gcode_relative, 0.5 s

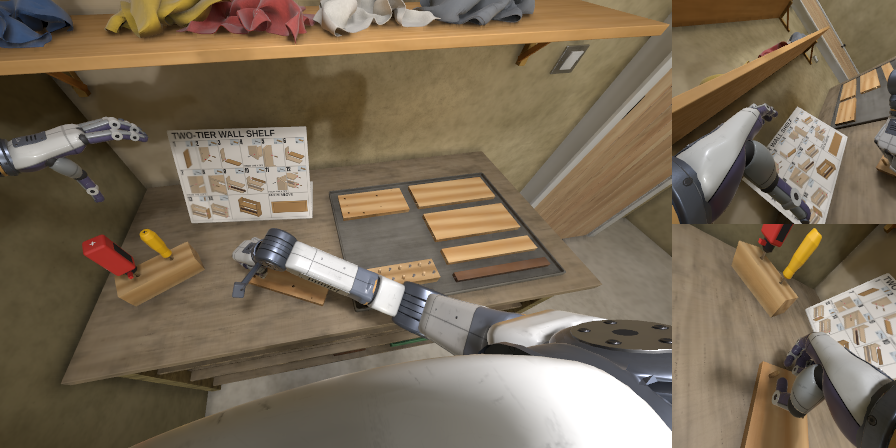R 482 132 50, 6 4 -100, 69 72 7, 9, tips 17 30 106, 18 64 107, 6 43 73, -10 41 63, -22 40 58. L 601 304 347, 25 -47 -84, -40 74 -54, 96, tips 15 31 112, 21 -124 112, 4 -124 113, -13 -125 109, -29 -121 88. Base. Head -14 52. Camera 123 -17 663, 60 -15 -79, -24 -97 0

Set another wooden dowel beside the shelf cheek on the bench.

T1 G91 G1 X-22.1 Y-98.5 Z16.5 A0.4 B5.2 C-0.5 S8.9
T1 M100 (ring) 0.0 0.0 1.1
T1 M100 (little) 0.9 -1.0 0.9
